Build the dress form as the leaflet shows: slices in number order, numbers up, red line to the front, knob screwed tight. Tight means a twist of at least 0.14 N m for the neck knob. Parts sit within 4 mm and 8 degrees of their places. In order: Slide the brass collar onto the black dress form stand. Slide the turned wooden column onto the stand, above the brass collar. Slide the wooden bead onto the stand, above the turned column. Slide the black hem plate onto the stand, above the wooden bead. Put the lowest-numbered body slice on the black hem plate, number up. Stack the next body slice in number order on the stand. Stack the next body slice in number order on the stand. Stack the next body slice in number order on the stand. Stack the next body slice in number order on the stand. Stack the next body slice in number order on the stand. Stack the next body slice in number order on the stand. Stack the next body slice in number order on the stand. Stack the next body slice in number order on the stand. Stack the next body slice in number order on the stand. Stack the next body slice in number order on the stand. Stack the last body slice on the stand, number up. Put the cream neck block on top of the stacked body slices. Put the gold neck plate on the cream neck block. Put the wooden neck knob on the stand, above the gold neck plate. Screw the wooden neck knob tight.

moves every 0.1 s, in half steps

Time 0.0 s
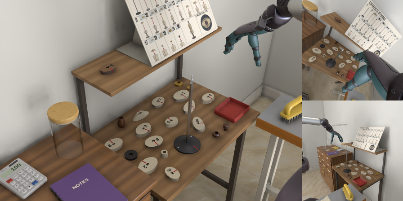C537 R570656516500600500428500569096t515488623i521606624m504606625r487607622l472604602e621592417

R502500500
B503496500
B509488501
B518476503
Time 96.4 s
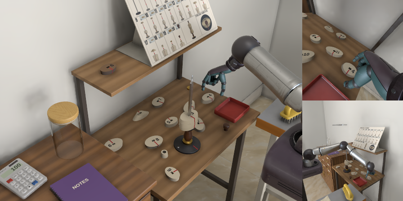C537 R567756609486595472411500546051t515502625i514592625m507544574r490540566l479539560e579664541

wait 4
R500498498
hold
hold
R489506502t500504500i501496500
R482516507
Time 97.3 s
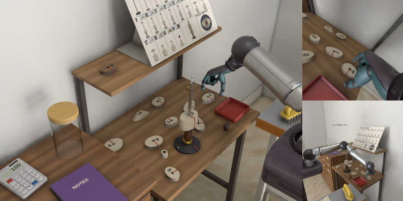C537 R566756610486595473411500546048t516503625i515590625m507544574r490540566l479539560e579664541

R478526508i500495500
R484532507t500504500i500496500
R491532503t500507500i500492500m500500499r500500499l500500499
R496532499t499503500i500499500m499500500r500501500
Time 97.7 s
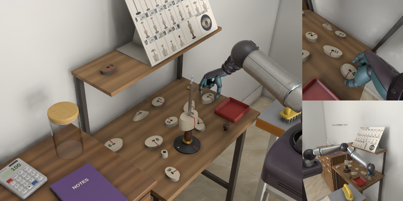C537 R564762611486595472411500546039t516509625i515583625m506544574r490540566l479539559e579669542

R500526498t500509500i501491500m500500499r500500499
R500520498t500498500i500503500m500500501r500500501
Rl500500501
R500504498
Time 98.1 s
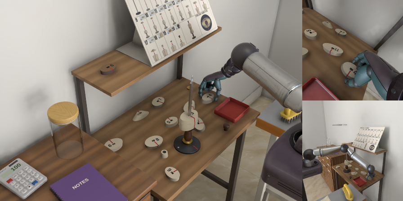C537 R564765611486595472411500546040t515509625i515584626m506544574r490540566l479539560e580672542

hold
hold
hold
Rt500504500i500495500
hold
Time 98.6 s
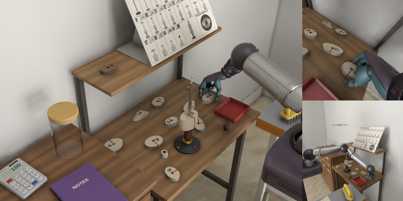C537 R564766611486595472411500546039t515510625i515583625m506544575r490540566l479539560e580672542

Rt500504500
Rt500503500i500495500
Rt500503500i500495500
Rt500503500i500495500
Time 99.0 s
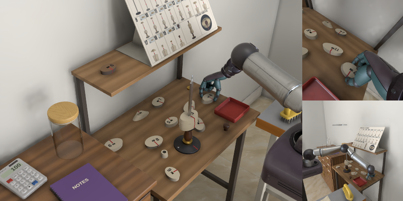C537 R564766611486595473411500546032t515513625i515577626m506544575r490540566l479539560e580672542

Rt500504500i500495500
Rt500502500i500497500
Rt500506499i500493499m500500498r500500498l500501498
Rt501511498i501489498m500500497r500500497l501500497
R500496498i501489498m500500497l501500497
R501480496t500513499i501487498m500500497r500500497l501501497
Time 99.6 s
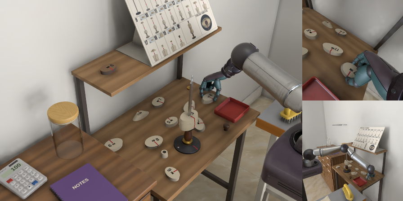C537 R564765611486595472411500546030t515515624i515575625m506544572r490540564l479539557e580672542

R499460494m500500497r500500497l501500497
R495438483m500500497r500500497l500500498
R491422470t501513498m500500497r500500497l500500498e469442470
R485408450
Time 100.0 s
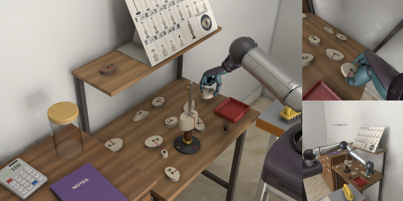C537 R563755608486595473411500546029t515515625i515575625m506544568r491540560l479540554e577664539

R479400435500502500500m500500497r500501497l500501498
R475398424
R472400418m500500497l500501498
R473402416r499501498
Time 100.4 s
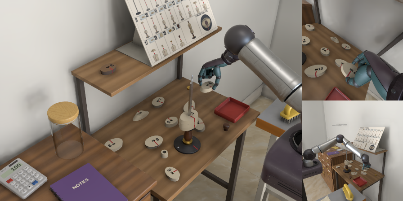C537 R558737595485595473412500547029t515515624i515575625m506544565r491541558l479541552e569648528

R473402414498500500500
R473400416t501512499m500501498r499501499l500501499
R472400418
R473398422
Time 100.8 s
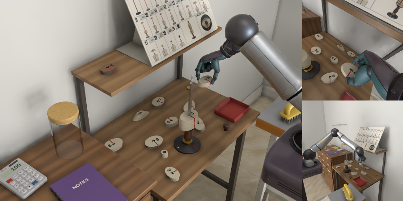C537 R553722582485595473412500547030t515515624i515575625m506545563r490542556l478542551e565631512

R475396426r500502499e503426407
R474394428e511430406
R474392428e519432404
R474394428e528436403
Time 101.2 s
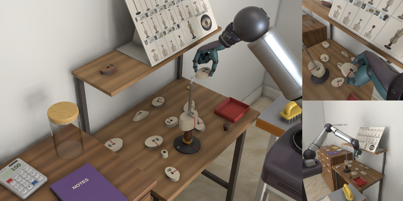C537 R547701568486595473412500547030t515515625i515575625m506545562r490543556l478542551e567618495

R475394426
R471398424
R470402419
R465414412500498502500
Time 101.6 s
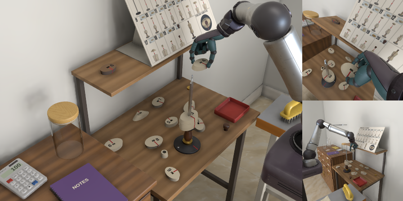C537 R542683554486595473412500547030t515515625i515575625m506545562r490543556l478542551e574607477

R464426408500496502500
R464452406
R469478415
R476502431
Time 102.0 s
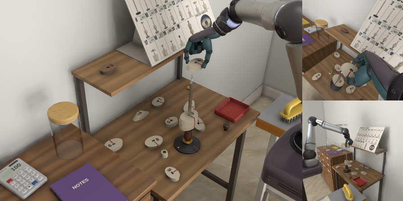C537 R535676538485595473411499546030t515515625i515575625m506545562r490543556l478542551e584601462

R484514452
R493512472
R498508487498498500500
hold
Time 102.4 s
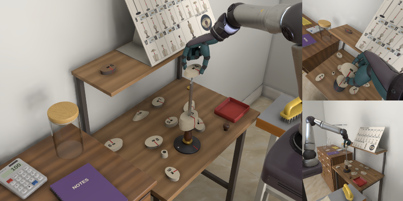C537 R533678534486595472411500545030t515515625i515575625m506545562r490543556l478542551e587600458

hold
R502498500500500500500
hold
R500504500502502500500
R500512502
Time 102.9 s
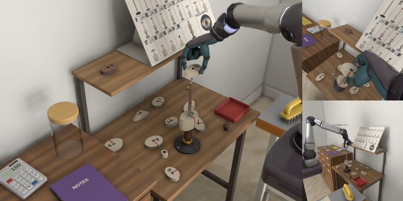C537 R533678534486595472411500546030t515515625i515575625m506545562r490543556l478542551e586600458

R500520502500502502500
R502524500500502502500
R502528500
R502530498
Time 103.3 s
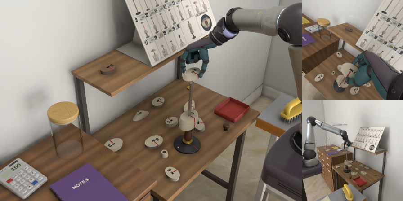C537 R532682534485595473411499546030t515515625i515575625m506545562r490543556l478542551e585601459

R502536500
R504542501
R504556501
R504568501
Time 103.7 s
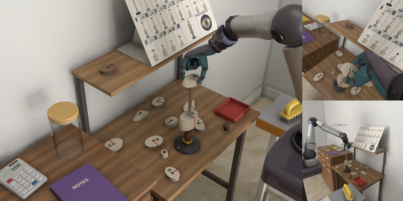C537 R532690534485595473411499547030t515515625i515575625m506545562r490543556l478542551e581603461

R502586500e445530525
R502596500e438538529
R502594500
R504584501
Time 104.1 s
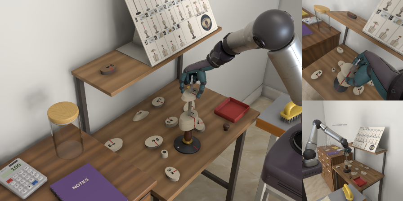C537 R532706534485595473411499546030t515515625i515575625m506545562r490543556l478542551e571608466

R504576499
R504572499
R502568500
R502564500
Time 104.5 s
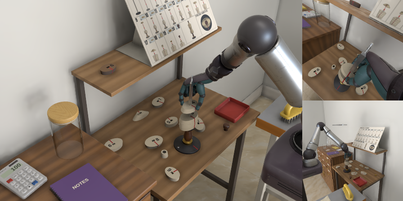C537 R532719534485595473412499547030t515515625i515575625m506545562r490543556l478542551e564615471

R502550500
R504534501
R504518501e485516503
Re490510498
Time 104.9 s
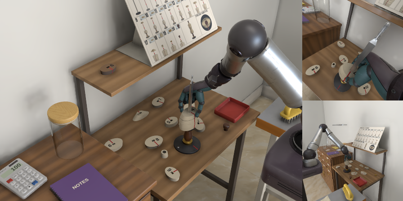C537 R532727534485595473412499547030t515515625i515575625m506545562r490543556l478542551e560619475

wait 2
Rt500510499i501491499
Rt500503500i501497500
R504500503t500499500i500501500
R505500505t500497500i500503500
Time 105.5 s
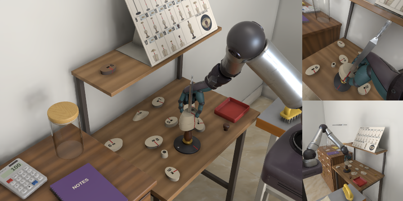C537 R532727534485595473412499547032t515514625i515576626m506545562r490543556l478542551e559620474

R510490512t500495500i500505500
R516482521498498502500t500494500i500508500m500499505r500498504l500498504
R523484543493496503500t500498500i500505500m500499506l500499503
R527500562491494504500t500501500m500500506r500498507l501498506
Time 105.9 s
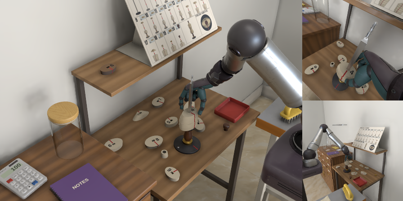C537 R534725537484595472411499546040t515508625i515583626m506544566r490542559l478540553e560619478

R517532574489492504500m500500506l500500503
R505560576489490504500m500500506r500500502l500500503
R482580566487490506500r500500502l500500502
R465588559487490506500r500500502e471598592
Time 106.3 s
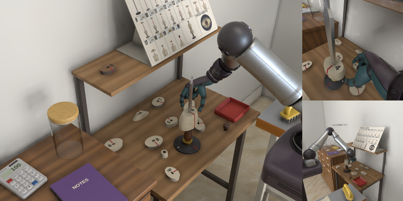C537 R536732549484592465409500541038t515510625i515583626m506544573r490541563l478540557e556630495

R452588554487490506500e475602583
R448586554487490506500r500500502l501500501
R454574555489492506500
R464562554491494506500r500499501
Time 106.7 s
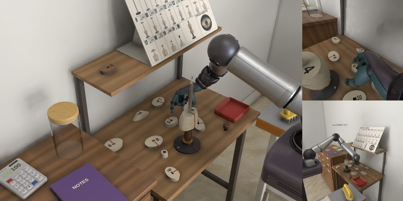C537 R528747559484588456406501535038t515510625i515583626m506544574r490541565l479540559e553648510

R473546546493494505500l500499501
R482532533495496503500
R488518520498498502500
hold
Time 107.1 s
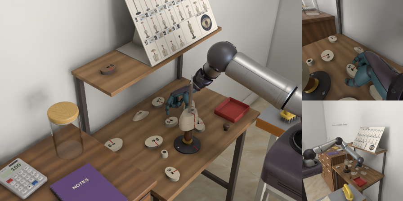C537 R523755567484586451405500532038t515510625i515583626m506544574r490540566l478539560e555658517

hold
hold
hold
R491506503t500502500i500497500
R483516505t500508499i501491499m500500498r500501498l501501498
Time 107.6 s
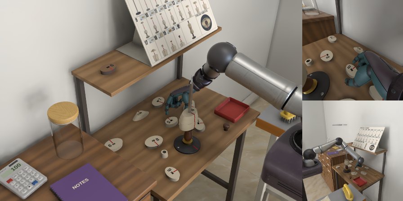C537 R522756567483586451405500532038t515511625i515583626m506544574r490540566l478539560e555658518

R481526507t500503500i500496500m500499500r500501500l501500500
R485532505t500499500i500502500m500500501r500500501
R491534503t500496500l500500501
R498534500
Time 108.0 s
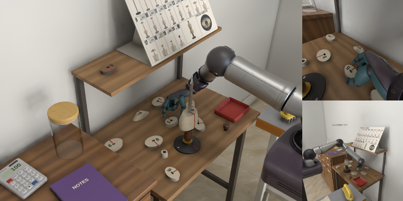C537 R519761568484586451405500532035t515513625i515581625m506544574r490540566l479539560e554663519

R500528500
R502520500i500501500
hold
hold
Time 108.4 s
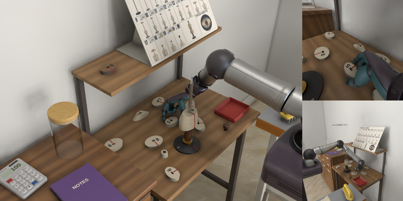C537 R519765568483586451405500532036t515512624i515582625m506544574r490540566l479539560e555666520

R500500498
hold
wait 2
Rt500505500i500495500
hold
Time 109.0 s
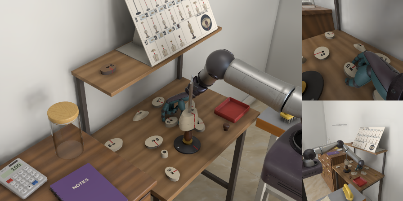C537 R519766568483586451405500532036t515512624i515581625m506544574r490540566l479539560e554666520

Rt500505500i500495500
Rt500504500i500495500
Rt500504500i500495500
Rt500499500i500499500
Rt500504499i500496499m500500499r500500499
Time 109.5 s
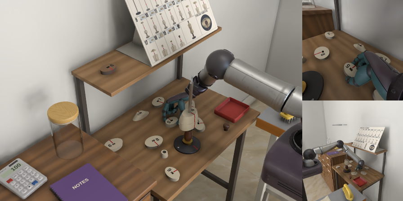C537 R519766568483586451405500532028t515517624i515576626m506544574r490540566l479539560e554666520

Rt500508499i501491499m500500497r500500497l500500498
R502496500t501512498i502489498l501500497
R504480499500502500500m500500497r500500497
R507460497500508500500t501512498i501488498m500500497r500500497l501501497
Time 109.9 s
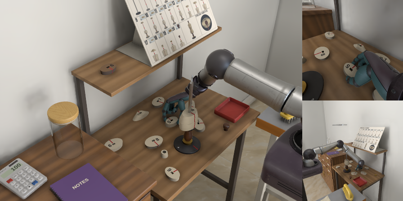C537 R519765568483586451405500532026t515518624i516575625m506544571r490540563l479539557e554666520

R513444496500518500500m500500497r500500497
R519436493500528500500m500500497r500500497l500500498
R526436492500536500500m500500497r500500497l500500498e495430460
R530438489500542500500e496430455
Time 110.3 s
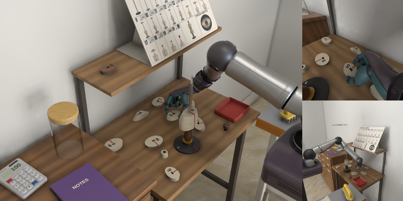C537 R521755567476586455411500546026t515518624i515575625m506544568r490540560l479540554e554654515

R532444490500544500500m500500497r500501497l500501498
R532448490498546500500
R530452489498546500500m500500497l500501498
R530454489500546500500
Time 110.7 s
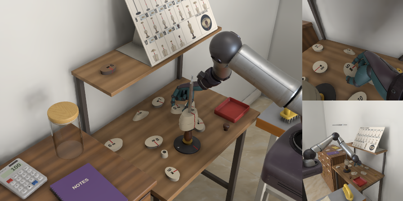C537 R526745566465586462427500569026t515518624i515575625m506544564r490541557l479541552e554642506

R529454487500546500500m500501498r499501499l500501499
R529456487500546500500
R529456487500546500500e509446439
R529454487500546500500r500502499e512448435
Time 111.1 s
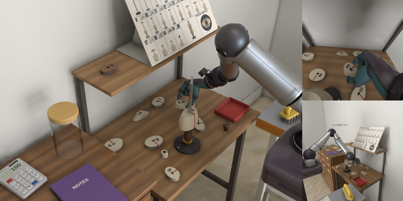C537 R531738564455586474450500586027t515518624i515575625m506545563r490541556l478542551e556631497

R529452487500546500500e514448431
R529452487500548500500
R527450487500548500500
R525448486500546500500
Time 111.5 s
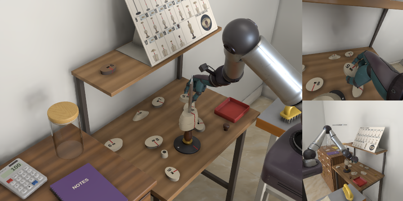C537 R535729563450586488477500597027t515518624i515575625m506545563r490543556l478542551e559622484

R523444486500546500500
R523442486500546500500
R521438486500546500500e550450426
R521436486500546500500e552454428
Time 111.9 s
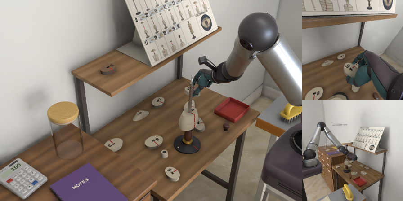C537 R539719561448586503505500600027t515518624i515575625m506545563r490543556l478542551e567612472

R517434483500546500500e555458431
R515434482498548500500
R512434480498548500500
R510434479500546500500
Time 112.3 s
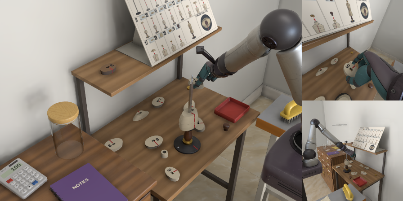C537 R541707558451586517533500594027t515518624i515575625m506545563r490543556l478542551e577605460

R508434477500546500500e542484447
R504432476500546500500
R500432476500548500500
R498434475500546500500
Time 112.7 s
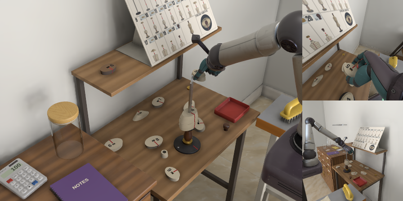C537 R542697555457586528556501583027t515518624i515575625m506545563r490543556l478542551e583602451

R495438473500546498500
R493440472500546498500t502512499
R491444470500548500500
R489448470500548500500
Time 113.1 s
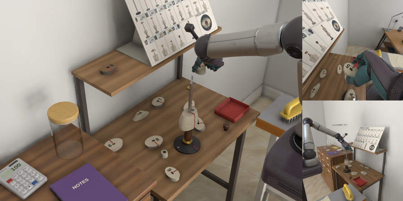C537 R542686550469586541579500561027t515518624i515575625m506545563r490543556l478542551e584603446

R488454467500546500500
R483458469500546500500
R483464469500546500500
R481470468500546500500
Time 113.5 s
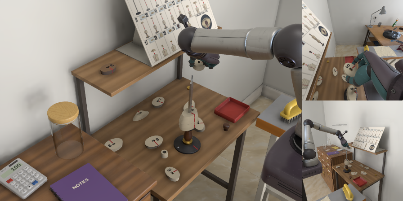C537 R540678544481586548593501536027t516518625i515575625m506545563r490543556l478542551e578607443

R481480468500546498500
R479486468500546498500
R479494470500548500500
R479502470500546500500
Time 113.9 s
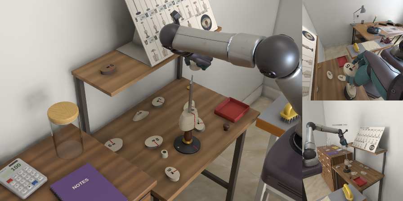C537 R537675539494586551599500512027t516518625i515575625m506545563r490543556l478542551e568614443

R481508472500542500500
R484512477500536500500
R487512481500528500500
R492512488500520500500
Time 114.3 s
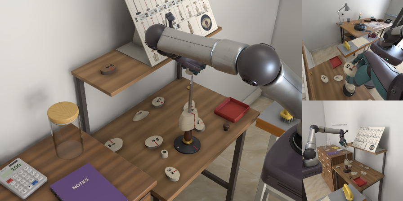C537 R533677533508586551599500484027t516518625i515575625m506545563r490543556l478542551e560621445

R497508493500512500500
hold
hold
hold
hold
